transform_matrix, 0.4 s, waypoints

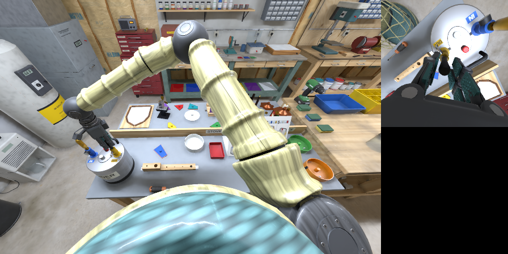R 633 250 313, 1 1 -100, 95 32 1, 31. Base. Head -20 48. Camera 125 -27 860, 63 -23 -74, -34 -94 0
matrix: -0.324 0.946 0.009 0.633 0.946 0.324 0.007 0.250 0.004 0.011 -1.000 0.313; gripper: 0.031
base: 0.000 0.000 0.000
head: -0.348 0.839

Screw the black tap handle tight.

matrix: -0.919 0.393 0.011 0.633 0.393 0.919 0.005 0.250 -0.009 0.009 -1.000 0.313
head: -0.346 0.838
